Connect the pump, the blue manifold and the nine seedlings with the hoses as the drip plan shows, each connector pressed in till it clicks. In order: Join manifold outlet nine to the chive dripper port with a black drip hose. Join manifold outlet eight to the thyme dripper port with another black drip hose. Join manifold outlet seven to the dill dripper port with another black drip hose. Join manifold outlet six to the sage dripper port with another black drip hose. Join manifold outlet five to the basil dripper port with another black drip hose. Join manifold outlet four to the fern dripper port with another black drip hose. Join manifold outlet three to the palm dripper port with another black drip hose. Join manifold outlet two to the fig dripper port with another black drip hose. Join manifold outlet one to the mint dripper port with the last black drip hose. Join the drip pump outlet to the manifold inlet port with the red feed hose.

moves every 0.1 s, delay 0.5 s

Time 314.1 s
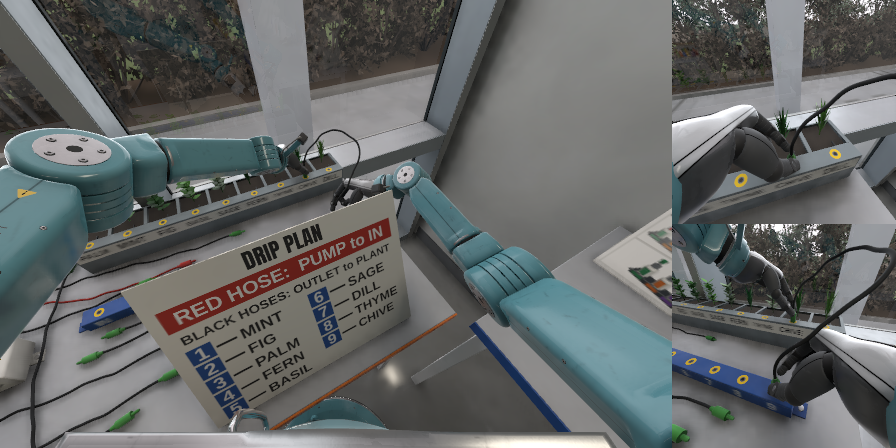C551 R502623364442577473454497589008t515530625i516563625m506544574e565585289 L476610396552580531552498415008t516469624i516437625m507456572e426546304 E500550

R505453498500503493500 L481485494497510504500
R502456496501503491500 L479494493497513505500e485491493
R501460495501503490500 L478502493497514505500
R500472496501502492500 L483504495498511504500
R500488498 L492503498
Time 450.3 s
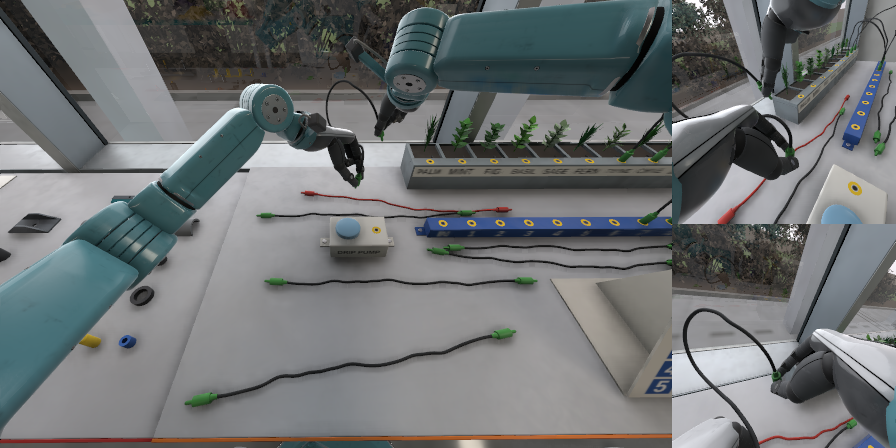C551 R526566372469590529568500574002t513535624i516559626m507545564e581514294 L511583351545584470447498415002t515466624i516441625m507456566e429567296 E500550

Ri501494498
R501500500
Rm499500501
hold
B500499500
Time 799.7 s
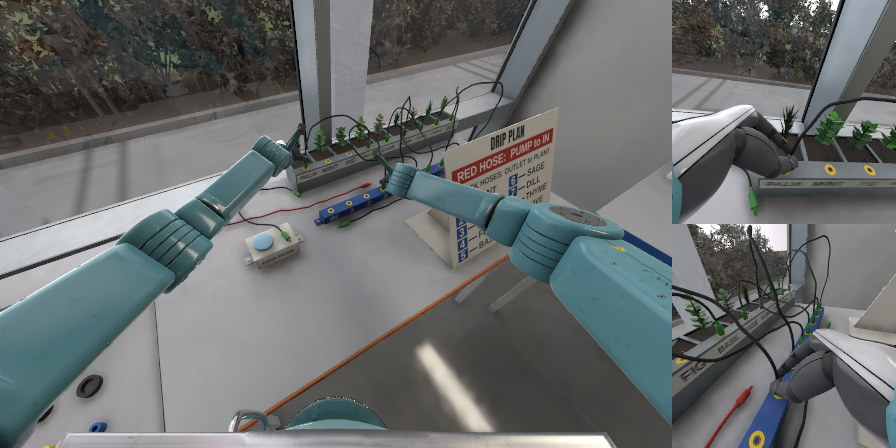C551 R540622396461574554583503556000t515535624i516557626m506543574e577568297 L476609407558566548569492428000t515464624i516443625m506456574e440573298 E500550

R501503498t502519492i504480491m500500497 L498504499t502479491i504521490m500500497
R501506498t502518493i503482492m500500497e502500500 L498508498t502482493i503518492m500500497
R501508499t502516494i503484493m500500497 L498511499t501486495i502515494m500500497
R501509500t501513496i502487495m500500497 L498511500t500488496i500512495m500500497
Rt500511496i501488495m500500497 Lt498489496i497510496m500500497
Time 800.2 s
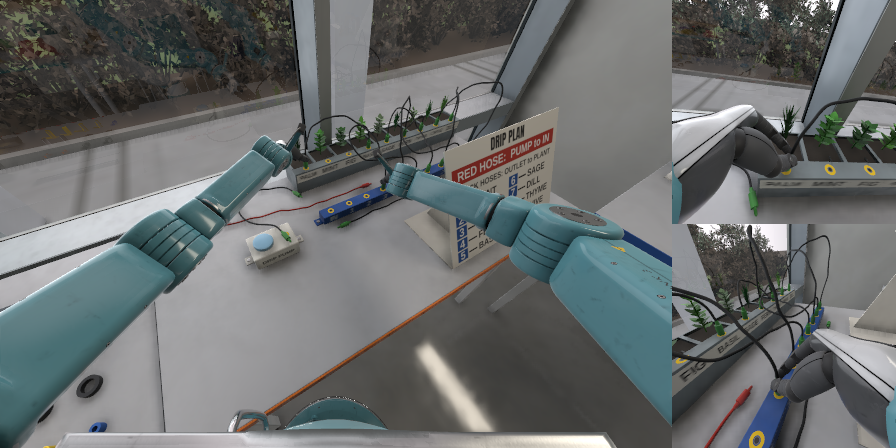C551 R540622396461574554583503556000t515538624i517554625m507543571e577568297 L476609407558566548569493428000t515462624i516446625m506456571e440573298 E500550

Rt500510497i501490496m500500497 Lt499490497i501510497m500500497
Rt500510497 Lm500500497
Rm500501498 Lm500499498
R500509500t500512496i502489496 L499510500t498492497i501508497
R500511500m500501499 L498514500t498494498i501506498
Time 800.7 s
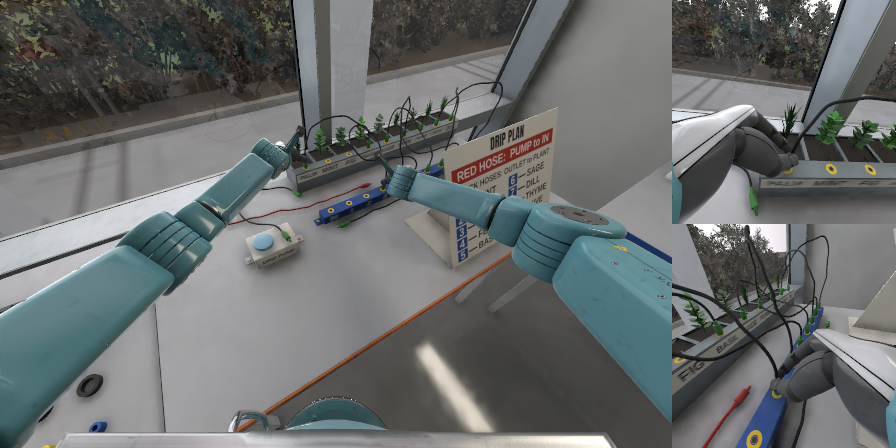C550 R541622396461574555583503556000t516537624i517554625m507543566e577568297 L476610407558565549569493428000t517462624i517445625m506456566e439574298 E500550

R500514499 L498517499t498495499i501504499m500500501
R500517499 L498520499i500504499m500501502
R500518499 L498522499
R499519499t499513496i502488495 L499521500m500500502
R500518499t498510497i501490497 L498522499t497495498i500502499m500500502
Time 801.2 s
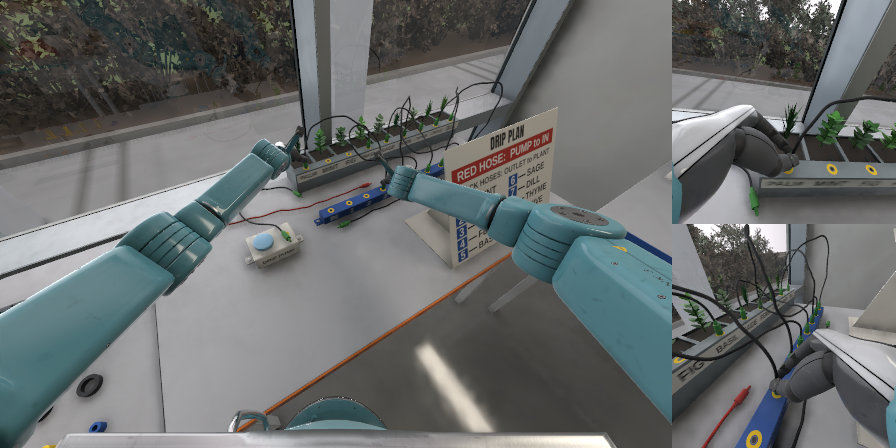C550 R541622396461574555583503556000t517536624i517553625m507544563e577568297 L475610407558565549569493428000t518463624i517446625m506455563e439574298 E500550

Rt497506498i500495498m500500501 Lt497495499i500501500m500500503
Rm500500503 L499522500t496496499m500501503
Lt496494499
Rm500499503 Lt496494499
Rm500500502 L499521499m500500501
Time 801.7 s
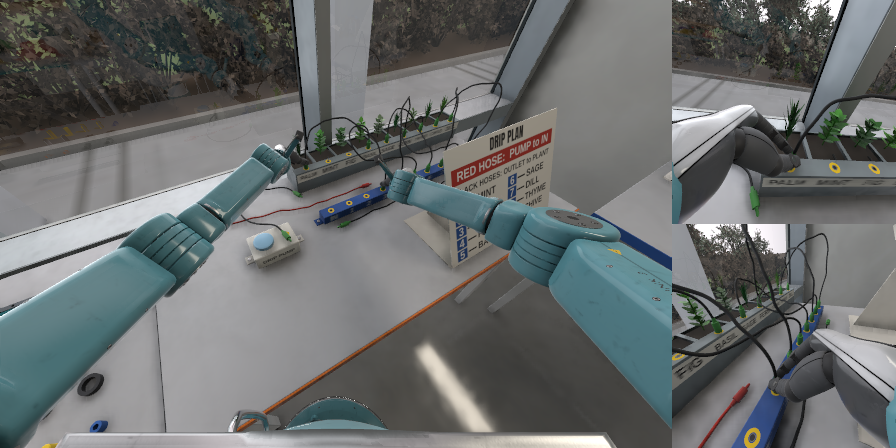C550 R541624396461573556583502556000t519536624i517553625m507545563e577570298 L475612408559564550569494427000t519465625i517447625m506456565e440574299 E500550

R499511500t497504499i500498499m500500502 L500514499t496496498i499498500m500500502
R499502501t497499500i499504501m500500505 L502503500t496501499i498493501m500500503e498497501
R499499501t496493500i498511501m500500506 L502499501t496506499i498488500m500500504e498495502
R500498500t497498501i498507501m500499506 L501498501t497502500i498493501m500500504
R501487497t498494500i499509500 L498488498t498503500i499494500
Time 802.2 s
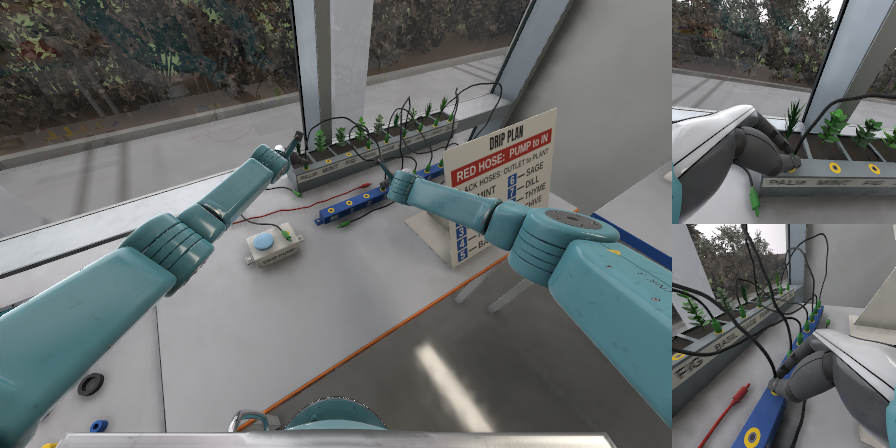C550 R541624396461573556583502556000t519536624i517553625m507544566e577570298 L475612408559564550568494427000t519466625i518448625m506457569e440574299 E500550

R503472493500499499500i500504500 L494473494500500501500t499503500i499497500
R502460487499498497500t500497500e523478501 L490465491499501503500t500503500
R498453483498498496500e522473502 L490462489499502505500
R491451480497497494500 L490465487499503507500i500499500
R484453478497496492500 L491473486498504508500
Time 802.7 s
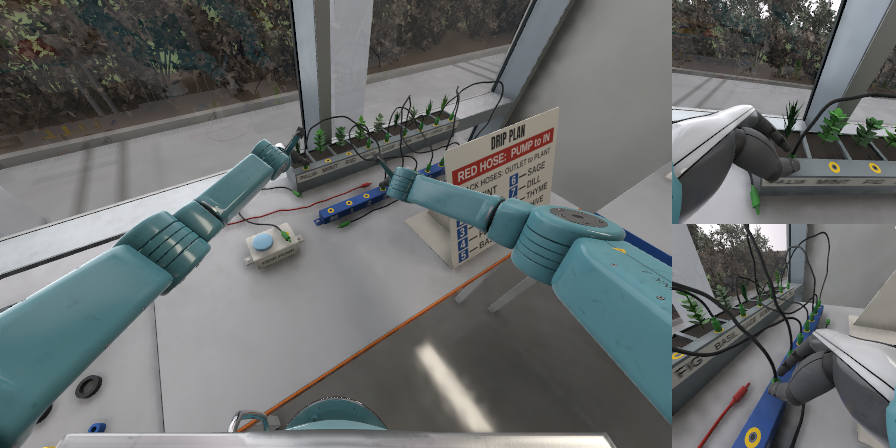C551 R540623394461575554583503556006t515532625i515562626m507544574e577569296 L475611407557566548569492428006t515469625i515438626m506457574e439573297 E500550

R477457476496496490500 L492483487498505510500
R470461474496496489500e487476510 L494492487498506511500
R465464473495495488500e481474511 L496500486498506513500
R465466474494494486500 L497504485498506515500
R472467477493493484500 L498505485498506517500
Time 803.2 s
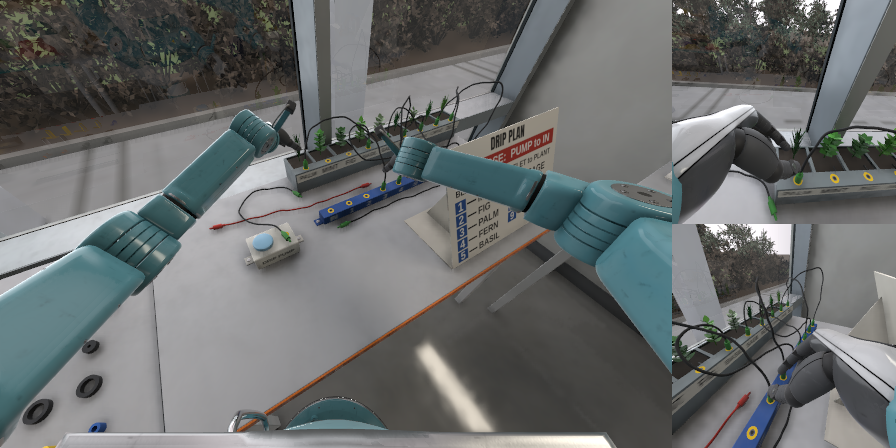C551 R539601386465578551581498559011t515528625i516565625m507543574e587559297 L470593401553571546567498426010t515471625i515436625m506457574e428572297 E500550

R480467481493493484500 L500504486497506517500e494494501
R492469486493493484500 L501503487497506518500
R502472491492493484500 L502503487496505518500
R513474496492493484500 L504502488495505518500
R521476501492493484500e504476497 L505500489495504518500
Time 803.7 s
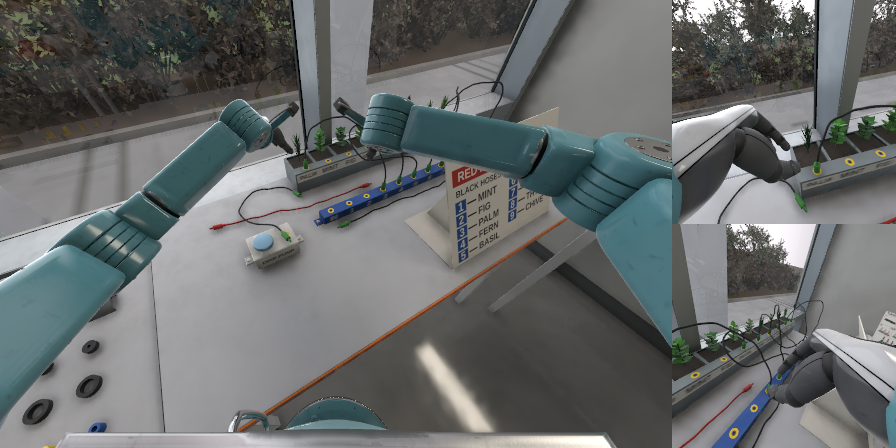C551 R524581373479588542573486566011t515528625i516565625m507543574e581546301 L467591393539584539559510420010t515471625i515436625m506457574e422571296 E500550

R530478506492493484500e510477495 L505499489495504518500
R536480509492493485500 L506499490495504518500
R541481511491493485500 L507500490495503517500
R543483512491493485500 L507501490494503517500
R541483512491492485500 L507503489494503518500
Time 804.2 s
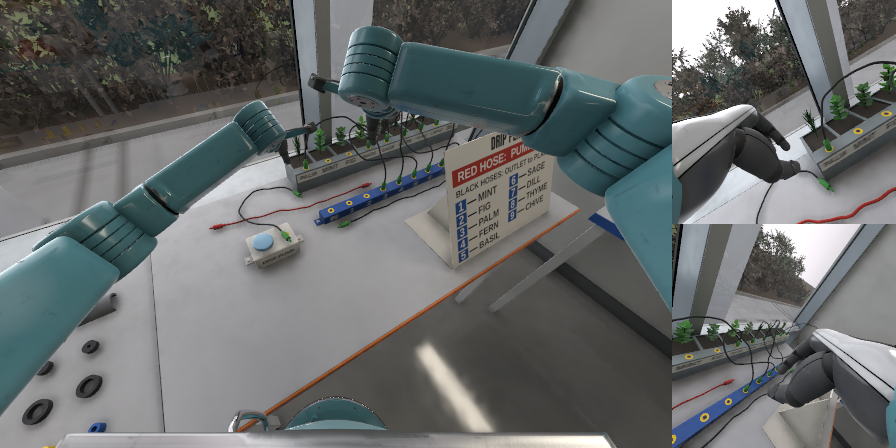C551 R525566367502596528558476578011t515528625i516565625m507543574e575533303 L467593386512595530545522413010t515471625i515436625m506457574e421568297 E500550

R539484511491492485500 L506506488494502518500
R535485510491492485500e507487495 L506511487493502517500
R531485509491492485500e504488495 L506516486492502517500
R526485507491492485500e501489496 L505521484492502517500
R521488505491492486500 L505526482492502516500
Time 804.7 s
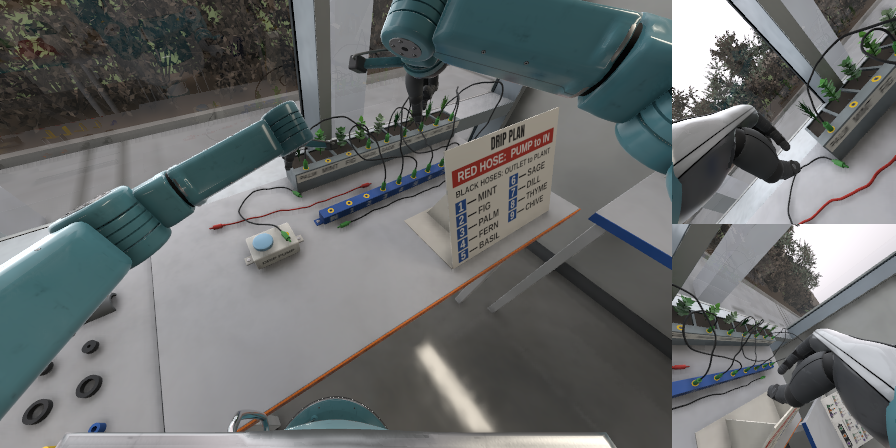C551 R546555371526595514541476588011t515528625i516565625m507543574e581524300 L469593380483596522531526409010t515471625i515436625m506457574e427564300 E500550

R513491503494494490500 L504520487494501511500
R505496502 L502509494
hold
R500501500500500500500
R500501500
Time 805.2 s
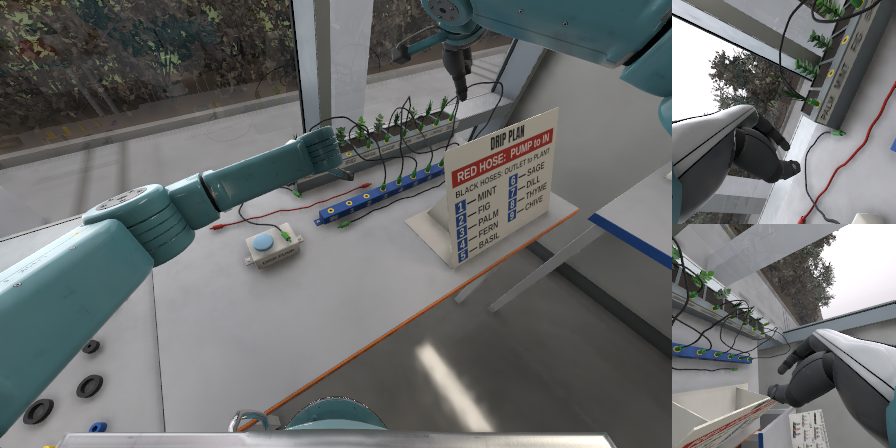C551 R563547375550587504521484596011t515528625i516565625m507543574e585518297 L470601372454588511519522404010t515471625i515436625m506457574e436563302 E500550

B500498501
B501490502
B503476505
B506462508
B508452511
B508446512
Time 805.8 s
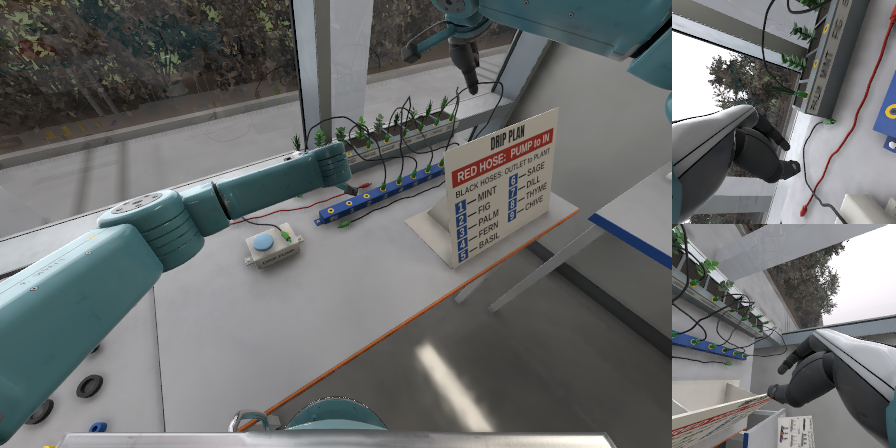C551 R566545376555583502516486598011t515528625i516565625m507543574e584517297 L471604369448585508518520404010t515471625i515436625m506457574e439565301 E500550

B508443513
B508445513
B508451511
B506461509
B504474506
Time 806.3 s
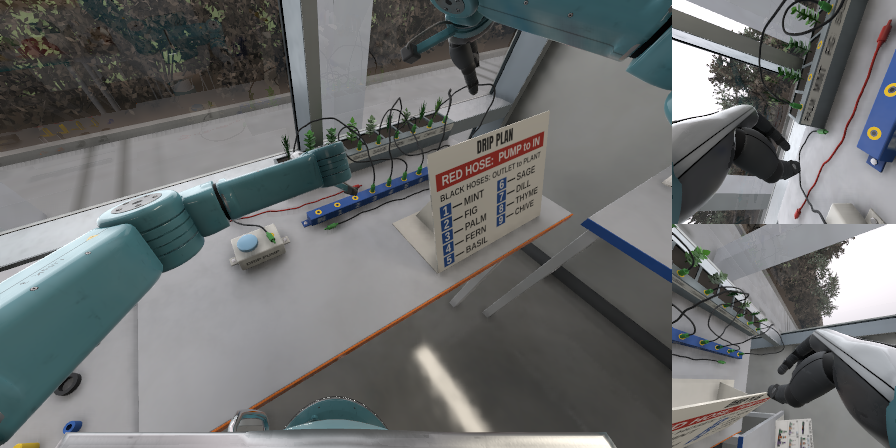C551 R566545376555583502517486598011t515528625i516565625m507543574e584517297 L471604369448585508518520404010t515471625i515436625m506457574e439565301 E500550

L498500500500500500500 B502488503
hold
hold
hold
hold
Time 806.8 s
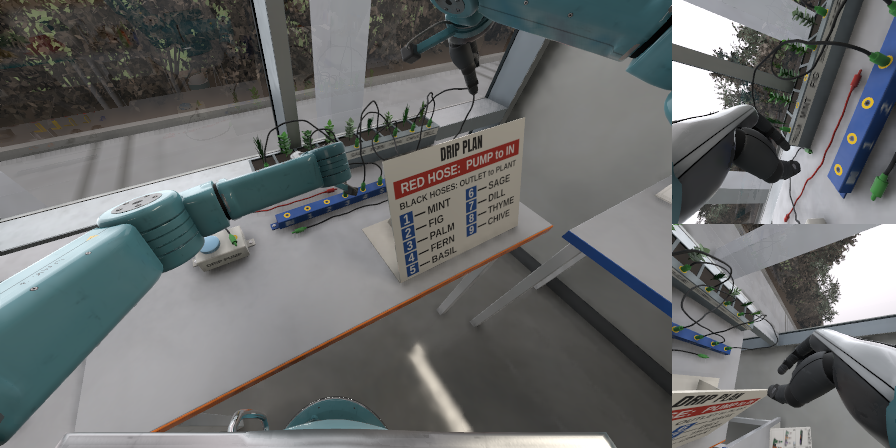C551 R566546376555584502517487598011t515528625i516565625m507543574e584517297 L471604369448585508518520404010t515471625i515436625m506457574e438565301 E500550

R501500500
hold
hold
R502497500497497496500 L502514492497500505500
R504494500493494491500 L504530484493500510500
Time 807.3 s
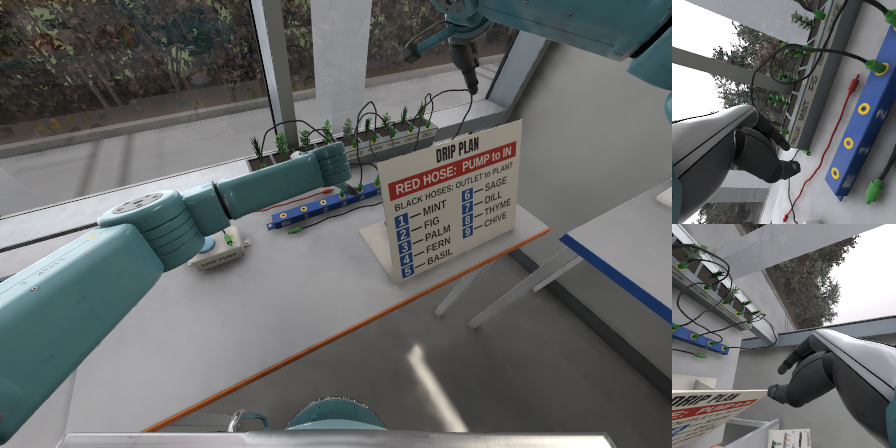C551 R566545376555583502516486598011t515528625i516565625m507543574e585517297 L471604369448585508518520404010t515471625i515436625m506457574e440565301 E500550

R504494500492493489500 L505540481491501513500
R502496500492493490500 L504541482491501513500
R502500500493494491500 L503538485493501510500
R502504500495495493500 L503532490495501507500
R501504500497497496500 L502518496498501504500
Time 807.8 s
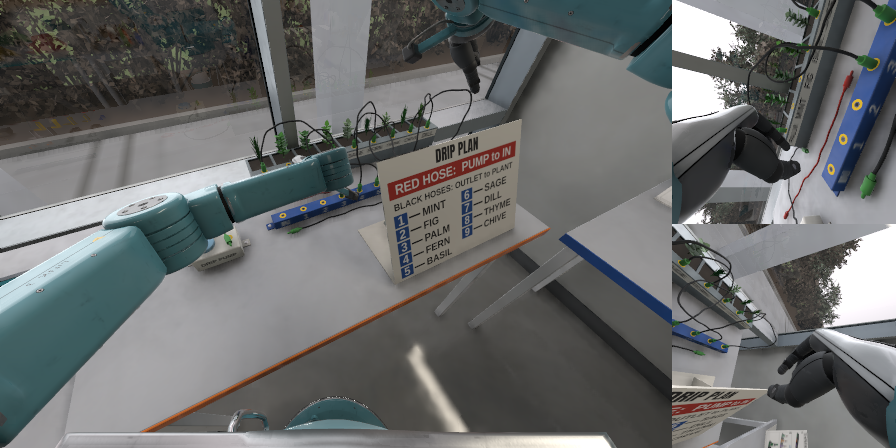C551 R567544376558581501513489598011t515528625i516565625m507543574e584516297 L471608367444583505517518403010t515471625i515436625m506457574e440566301 E500550

L501506499
L500501500500500500500
hold
hold
L500511499500499500500
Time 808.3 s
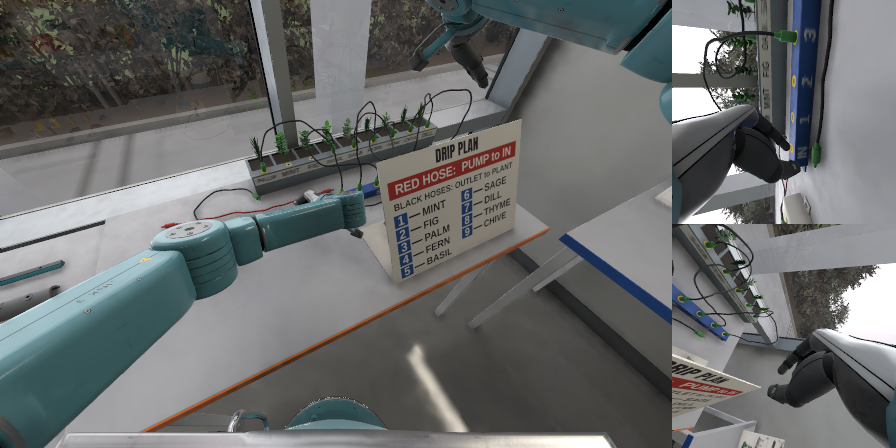C551 R568544376570571499501500600011t515528625i516565625m507543574e582515297 L472627359430571497513508401010t515471625i515436625m506457574e451574296 E500550

L500522498500497500500
L500523498
L500517499
L500511500
L500506500
Lt503500500
